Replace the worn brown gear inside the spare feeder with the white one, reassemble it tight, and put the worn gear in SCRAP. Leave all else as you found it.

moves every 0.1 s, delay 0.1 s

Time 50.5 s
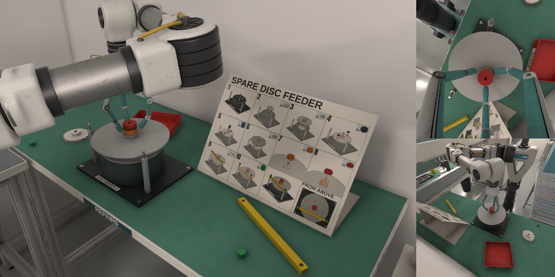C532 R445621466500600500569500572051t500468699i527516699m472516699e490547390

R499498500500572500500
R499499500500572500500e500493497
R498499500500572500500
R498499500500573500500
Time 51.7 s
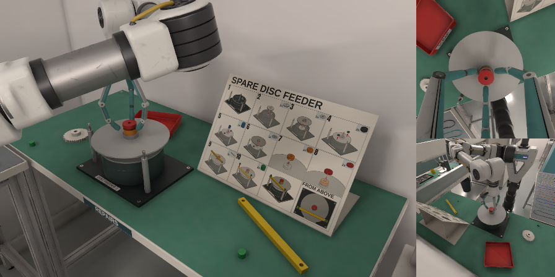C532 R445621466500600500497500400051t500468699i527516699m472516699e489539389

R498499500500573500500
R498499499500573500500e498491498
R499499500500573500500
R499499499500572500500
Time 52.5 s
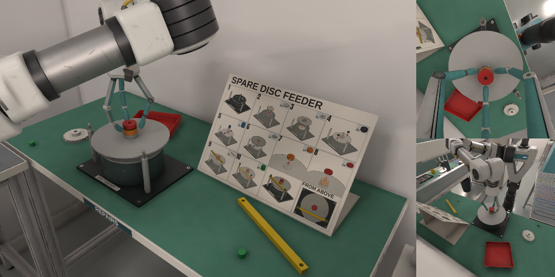C532 R445621466500600500403500524051t500469699i527516699m472516699e487532389

R498499500499545500500t500502500i498499500m502499500
R499498500500527500500t500506498i492495498m508495498
Rt500512497i484491496m516491496
R499499499500504500500t500518495i479488493m521488493
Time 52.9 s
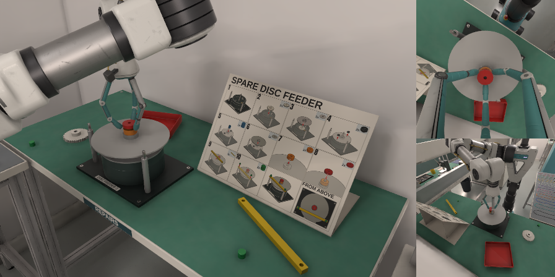C532 R445621466500600500424500565039t500474699i522513699m477513699e486529390

Rm518490495
Rt500515496i481489493m517490494
R497499500500499500500t500514496
R497499500500483500500
R498499500500461500500
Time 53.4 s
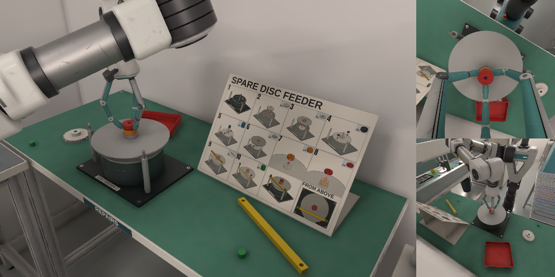C532 R445621466500600500426500568033t500477698i519512698m481511698e486529389

R498499500500442500500e503509500
R498499500500432500500i483487494m519492494
R498499500500428499500t500511498i487489496m515495496
R498499500500427499500t500509498i489491496m513496497
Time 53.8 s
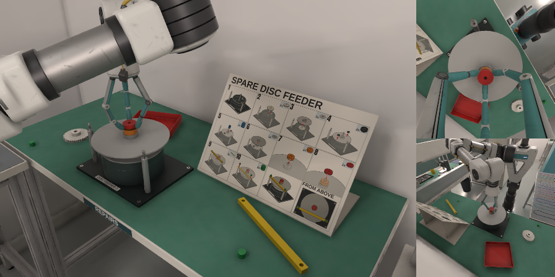C532 R445621466500600500404500529033t500477698i519512698m480510698e487532389

R498499500500427500500m512496497
R499499500500428500500e504511498
R499499500500428500500t500510497i487491495m512495496
R499499500500428500500t500511497i485489495m514493496
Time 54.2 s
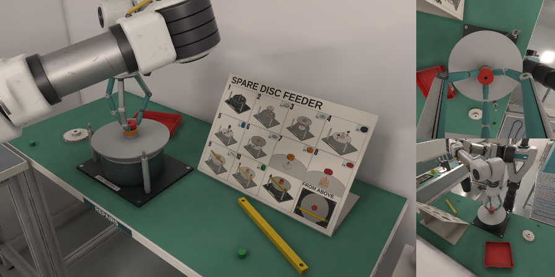C532 R445621466500600500420500440033t500477699i520512699m481511698e488536390

R499499500500427500500t500511497
R499499500501427500500i484488494m515492495e504509496
R499499500501427500500t500512497
R499499500501427500500t500513496i482487493m518491494
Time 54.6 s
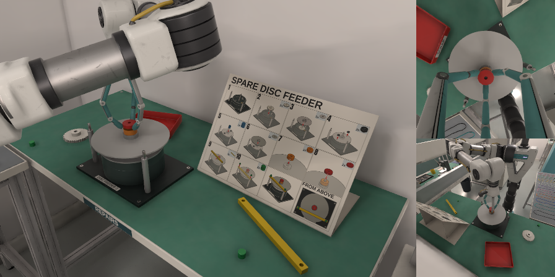C532 R445621466500600500480500402033t500477698i520512699m480512698e489539390

R499499501500427500500i481487493
R499499501500427500500e502508499
R498499501500428500500i482486493m519491493
R498499501500428500500
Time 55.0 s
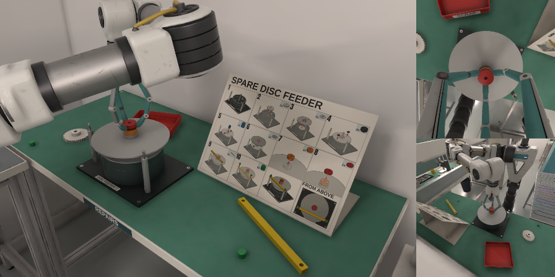C532 R445621466500600500568500427033t500478698i519512698m480511698e490542389

R498499501500428500500
R498499501500427500500e502507499
R498499501501427500500
R498499501501427500500
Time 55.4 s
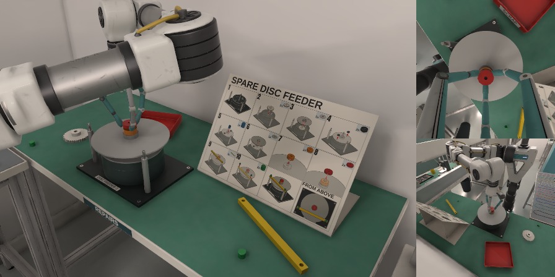C532 R445621466500600500600500501033t500478698i519512698m480511698e490544390

R498499501500427500500i483486493m520493493
R498499501500427500500e502507498
R497499501500427500500
R497499501500428500500t500512497i484488494m517493495
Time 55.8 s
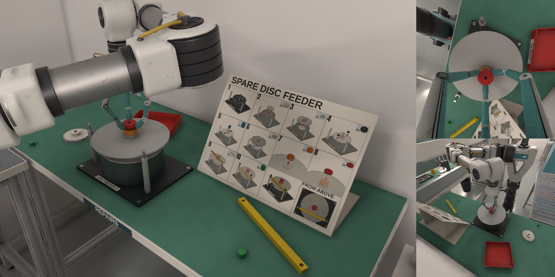C532 R445621466500600500566500575033t500477698i519511698m480511698e490547390

R497499501500436500500t500506499i493495498m508497498
R497499500499447500500t500499500i500501500m499500500
R497499500499465500500i501501500m499501500
R497499500500481500500t500499500i502501500m499501500
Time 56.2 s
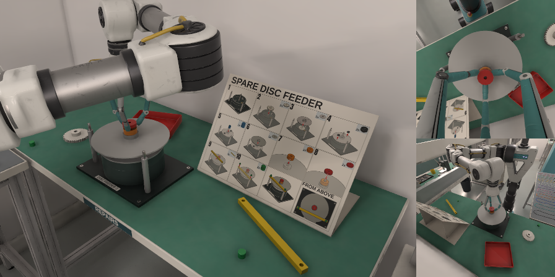C532 R445621466500600500497500600034t500476699i520512699m479511698e491549390

Rt500498500i502500500m500502500
Rt500496500i503501500m498502500
Rt500493500i506503500m495504500
Rt500495501i506503501m495503501
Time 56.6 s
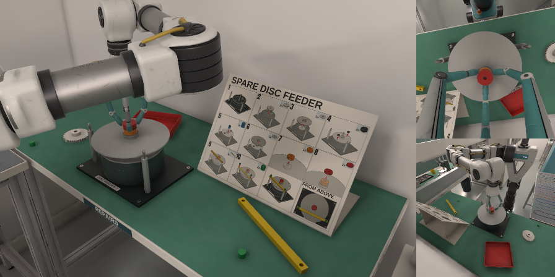C532 R445621466500600500481500598040t500473698i522513699m477513698e491549390

R499499500500502500500t500498501i503501501m497502501
R499499500500521500500
R499499500500544500500
R499499499500561500500
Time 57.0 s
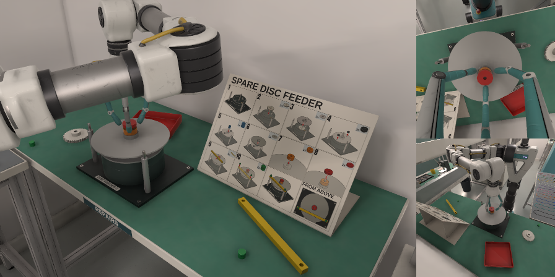C532 R445621466500600500486500599050t500468699i527515700m473516699e491549390

R498499499500569500500
R498499499500571500500e499488497
R498499500499572500500
R499499500499573500500
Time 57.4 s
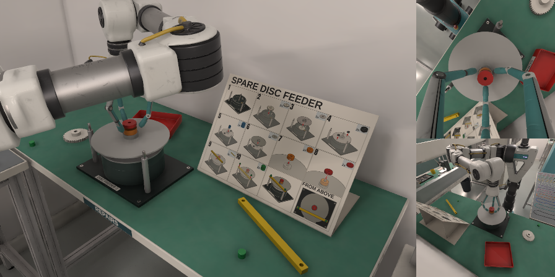C532 R445621466500600500548500588050t500469699i527515700m473516699e491548390

R499499500500573500500
R499499500500573500500
R499499499500572500500e500492496
R498499500500572500500
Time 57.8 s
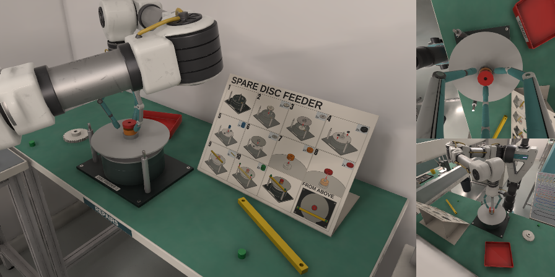C532 R445621466500600500599500513050t500469699i527515700m473516699e490545390

R498498500500572499500
R498499499500573499500
R498499500500573499500
R498499500500573500500e499492498
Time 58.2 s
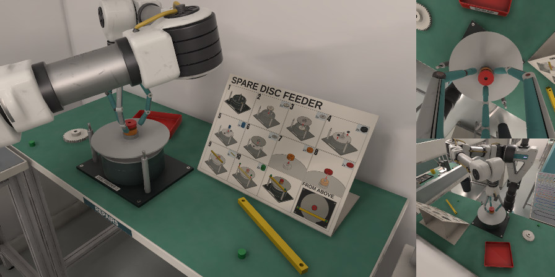C532 R445621466500600500576500435050t500469699i527515700m473516699e490542389

R498499500500573500500
R499499500500573500500
R499499500500572500500
R499499500500572500500e498490498
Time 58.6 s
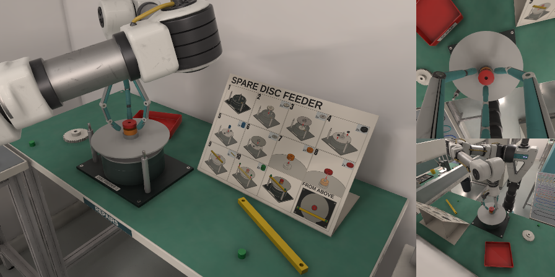C532 R445621466500600500502500400050t500469699i527515700m473516699e489539389

R498499500500572500500
R498499499500573499500
R498498500500573499500
R499499500500573500500
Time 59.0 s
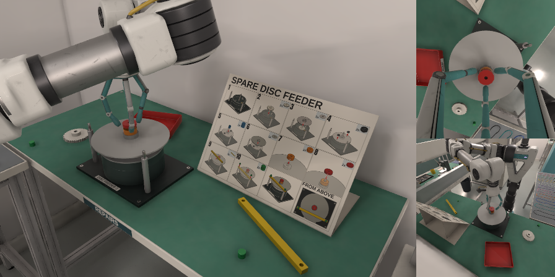C532 R445621466500600500428500431050t500469699i527515700m473516699e488536389

R499498500500573500500e498491498
R499499500500572500500
R498499500500571500500t500502500i498499500m502499500
R498499500500562500500t500508500i495498500m507496500e497490499
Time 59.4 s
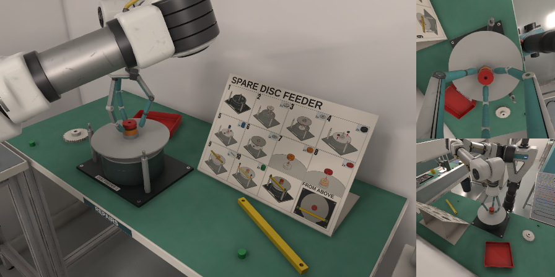C532 R445621466500600500400500508050t500469699i527515700m473516699e487533389

R498499500500550500500t500505500i495498500m509495500
R499499500500531500500t500505500i496497500m504497500
R499499499500516500500t500501500i500499500
R499499499t500506498i494496498m505496498
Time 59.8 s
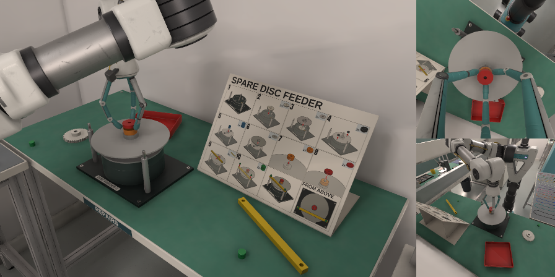C532 R445621466500600500421500561038t500474700i522513700m479512700e486529390

Rt500508498i491495497m510494497
Rt500508498i490495497m511494497
Rt500509498i489494497m512493496
R498499500500489500500t500510497i487492496m514492495
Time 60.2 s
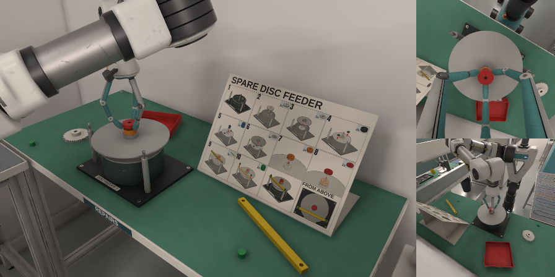C532 R445621466500600500427500568034t500476699i520512699m480511699e486529389

R497499500500468500500
R498498500500447500500m514493495
R498498499500434500500m515495496
R498498500500429500500t500512497i486491495m517494495e505511497
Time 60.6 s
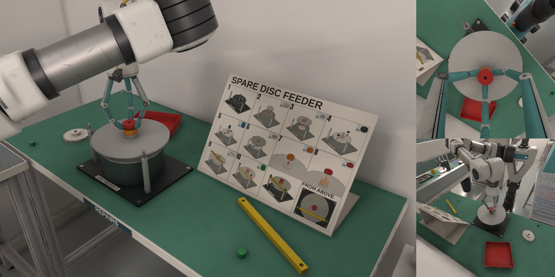C532 R445621466500600500406500535033t500477699i520512699m480510699e487531389

R498498499500428500500t500510498i488492496m515495496
R498498500500427500500
R498498500500427500500
R499499500500427500500e503509499
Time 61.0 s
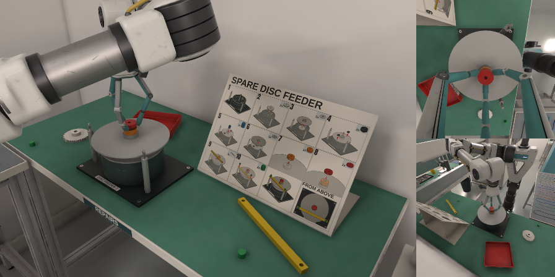C532 R445621466500600500411500455033t500477699i520512699m481511699e488535389

R499498500500428500500
R499498500501428500500
R499499500501427500500
R499499500501427500500
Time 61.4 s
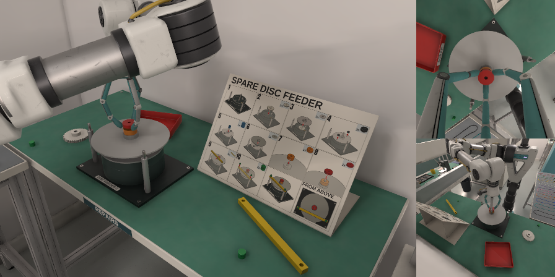C532 R445621466500600500474500404033t500478699i520512699m481512699e489538389

R498499500500427499500t500509497i486490495m516492494e503508498
R499498500500427499500t500508498i487490496m515493495
R499498500500427500500t500510497i485489495m518492494
R499499501500427500500t500512496i483488493m520491493
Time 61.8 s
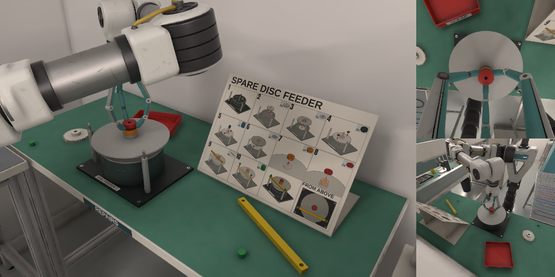C532 R445621466500600500545500411033t500478699i520512699m480512699e489541389

R499499501500428500500t500514496i481487493m522490492e503509498
R499498501501428500500
R498498501500427500500
R498498501500427500500t500513496e502505498
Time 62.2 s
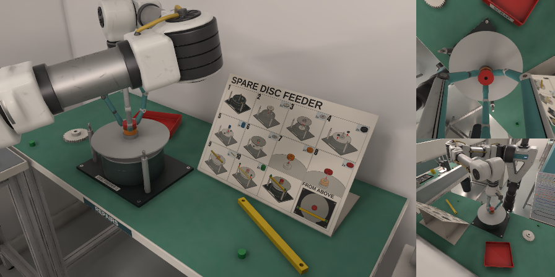C532 R445621465500600500599500484032t500478698i519512699m480511699e490544389

R498498501500427500500
R498498501500427500500
R498498501500427500500i482487493m523492492
R498498501500427501500e501506499
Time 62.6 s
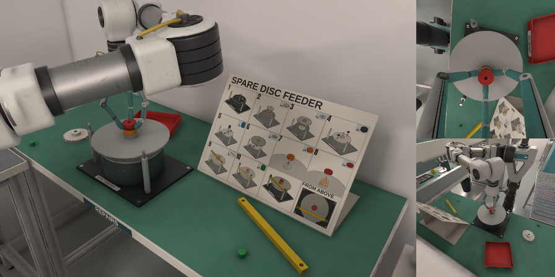C532 R445621465500600500578500563032t500478698i519512699m480511699e490546390

R497498501500427501500
R497498501500433500500t500508498i490493497m512495496
R497498501500444500500t500501500i499500500m501499500
R497498501500459500500t500499500i500501500m499500500
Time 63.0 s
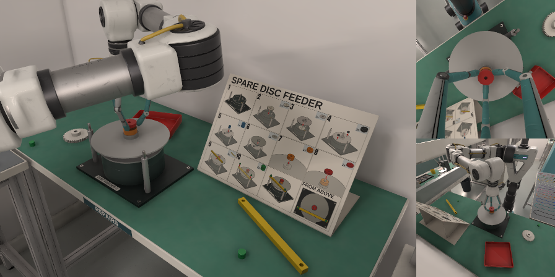C532 R446620466500600500509500600033t500477699i520512699m480511699e491548390

R497499500500476500500t500499500i501501500m499501500
Rt500499500i502501500m499502500
Rt500498500i503501500m499502500
R498499500t500492500i507503500m494504500
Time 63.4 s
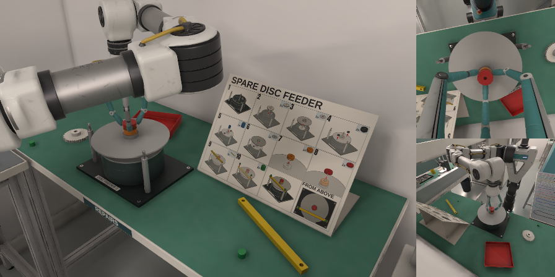C532 R445620466500600500481500598038t500475699i521514699m478513699e491549390

hold
hold
R498499500500523500500t500501500i501500500m499500500
R499499500500547500500m501500500
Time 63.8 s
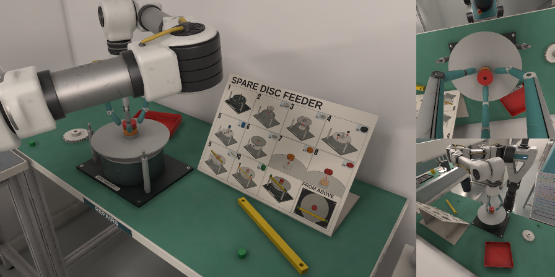C532 R445620466500600500481500598052t500467699i528516699m472516699e491549390

R499499500500564500500e500494497
R499499500500570500500
R498499499500572500500
R498499499500573500500t500499500e500494497
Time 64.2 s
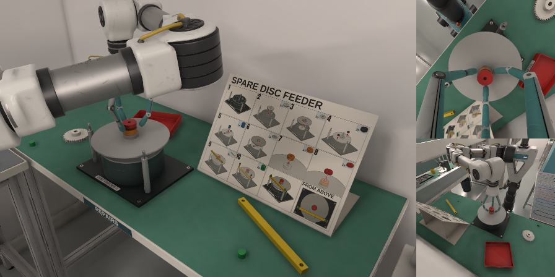C532 R445620466500600500549500587050t500469699i528516699m473516699e490547390

R499499500500573500500
R499498500500573500500
R498498500500572500500
R498499499500572500500e499492498
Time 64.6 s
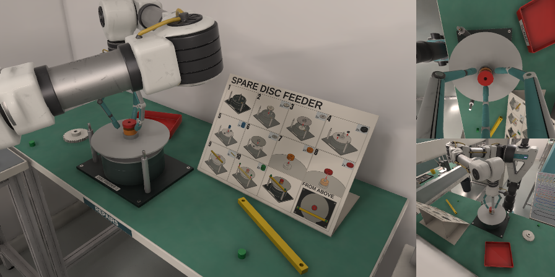C532 R445620466499600500598501521051t500468699i528516699m473516699e490545390

R499499499500572500500
R499499500500573499500
R499499500500573500500
R498499500500573500500e498493500
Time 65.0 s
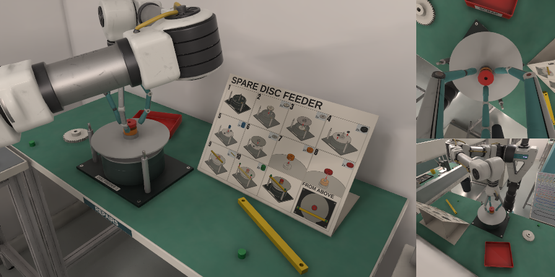C532 R445620466500600500581500442051t500468699i528516699m473516699e490543389

R498499500500573500500
R498498500500572500500
R498499500500572500500
R499499500500572500500e497490500
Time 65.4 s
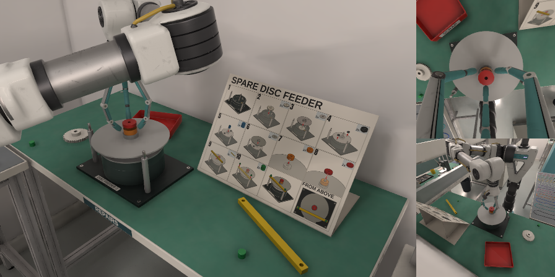C532 R445620466500600500511500401051t500468699i528516699m473516699e489540389

R499499500500573500500
R498499500500573500500
R498499499499573500500
R498499500499572500500
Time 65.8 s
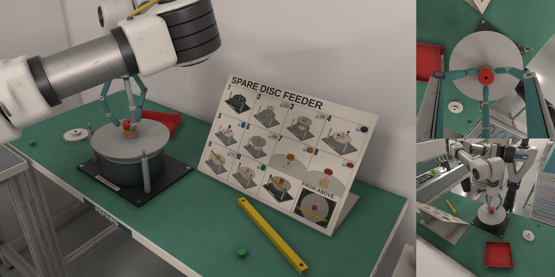C532 R445620466500600501433500425051t500468699i528516699m473516699e489537389

R499499500500573500500e497491500
R499498500500573500500
R499498499500573500500
R498499499500570500500t500502500i498499500m502498500e497489498
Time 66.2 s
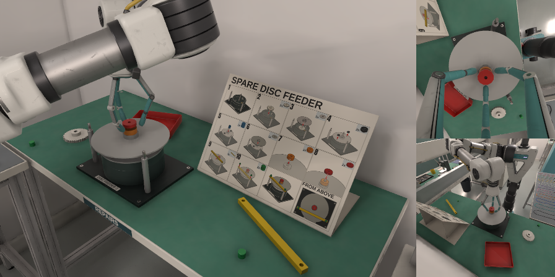C532 R445620466500600500401500489051t500468699i528516699m473516699e488534389

R498499500500561500500t500507500i493496500m507495500
R498499500500548500500t500501500i498499500m502498500
R499499500500530500500t500506499i492495498m509495498
Rt500503500i498499500m503499500
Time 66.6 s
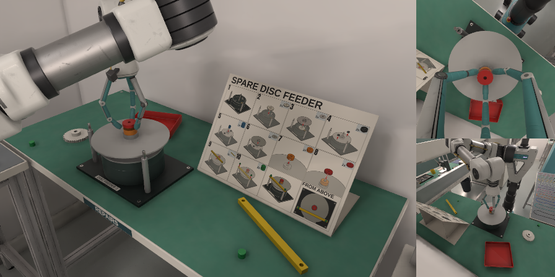C532 R445620466500600500422500562042t500472699i524514699m477513699e486530389

Rt500503501i497498501m503498501
Ri499500500m502498499
Rt500506498i491495497m510493496
Rt500513495i483490494m518489493
R498499500500488500500t500515495i481489494m520488493
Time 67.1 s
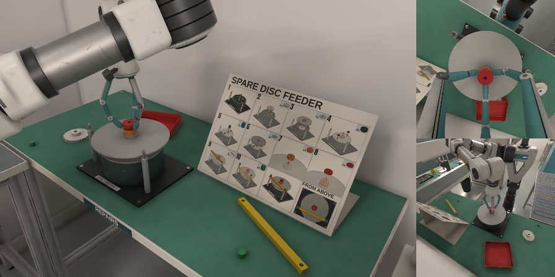C532 R445620466500600500427500568034t500476699i520511699m480511699e486530389

R498499499500465500500t500511497i485491496m517491495
R498498499500445500500t500508498i489493497m514494496
R498498500500433499500e504510499
R498499500500429499500t500509498i489491496m516494495
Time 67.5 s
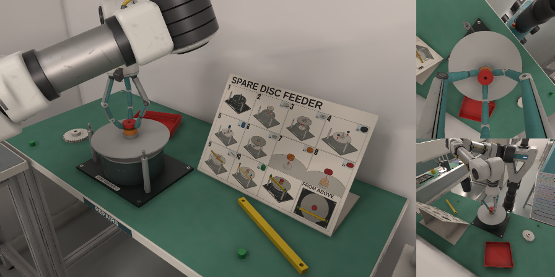C532 R445620466499600500406499533033t500476698i519512699m480510699e487532389

R498499500500428499500t500508498i489492496m515494496
R499499500500427500500
R499499500500427500500e504510498
R499499500500427500500
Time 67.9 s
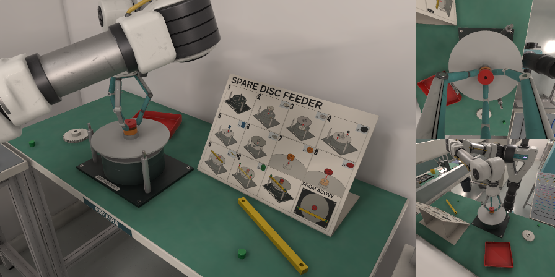C532 R445620466500600500412500453033t500476698i520512699m481511699e488535389

R499499500500428500500
R499499500500428500500
R499499500501427500500e503510498
R499499500501427500500
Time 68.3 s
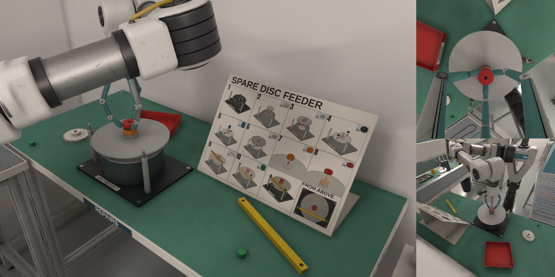C532 R445620466500600500466499406033t500477698i520512699m481511699e489538389

R499499500501427500500t500509497i486490495m517493494
R499499501500427500500t500511497i484489494m519491493
R498499501500427500500t500513496i482488493m521490492e502507499
R498499501500428500500
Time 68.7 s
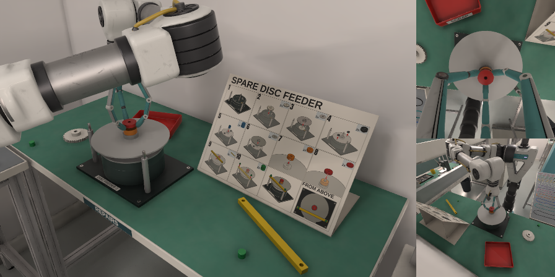C532 R445620466500600500556500417033t500477698i519512699m481511699e490542389

R498498501501428500500i483488494
R498498501501427500500
R498498501501427500500e502507498
R498498501500427500500
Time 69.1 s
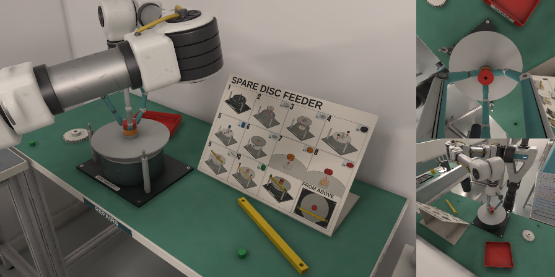C532 R445620465500600500597500476033t500477698i519512699m481511699e490544389

R498498501500427500500t500512497m522491493
R497499501500427500500
R497498501500427501500e502507498
R497499501500427501500
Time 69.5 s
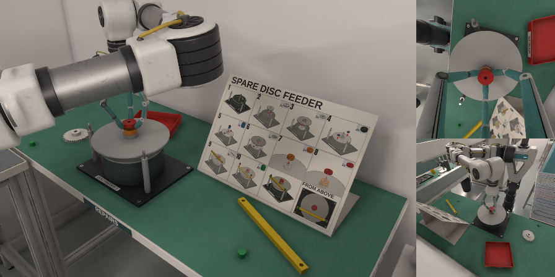C532 R446620466500600500577500564033t500477698i519512699m481511699e490546390

R497498501500427500500
R497499501500434500500t500506498i491494497m511496496
R497499500500445500500t500501500i500501500m500500501e501503498
R497499500500461500500t500499500i501501500m499501500
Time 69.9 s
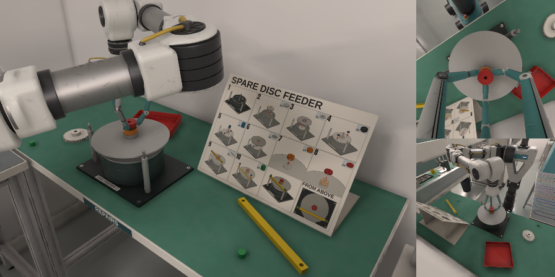C532 R446620466500600500507500600033t500476698i520511699m480511699e491548390

R497499500500478500500t500499500i502501500m499501500
Rt500498500i502500500m499501500
R498499500t500498500i503501500m499501500
Rt500493500i506503500m494504500
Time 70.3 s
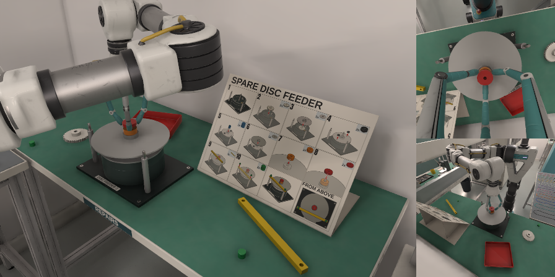C532 R445620466500600500481500598038t500474698i522513699m478512699e491548390

Rt500494501i506503501m494504500
Rt500499501i502501501m498502500
R499499500500514500500t500500501i501500501m499500500
R499499500500537500500
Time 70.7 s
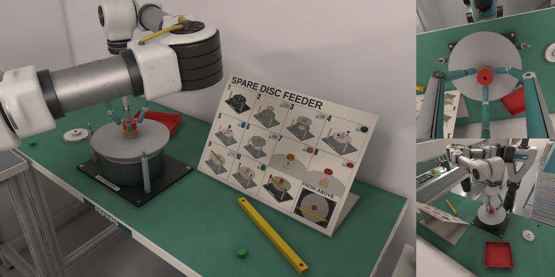C532 R445620466500600500481500598049t500469699i527516700m473516699e491548390

R498499499500557500500
R498499499500568500500
R498499499500571500500e500494497
R499499500500572500500
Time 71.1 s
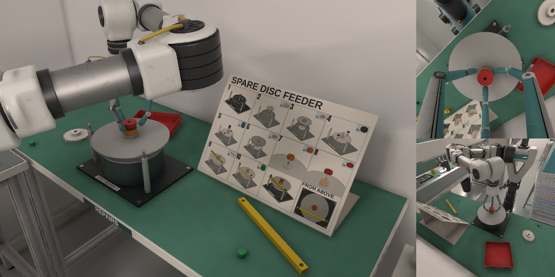C532 R445620466499600500543500590050t500469700i527515700m473515699e491548390

R499498500500572500500
R498499500500573500500
R498499500500573500500e499493499
R498499500500573500500
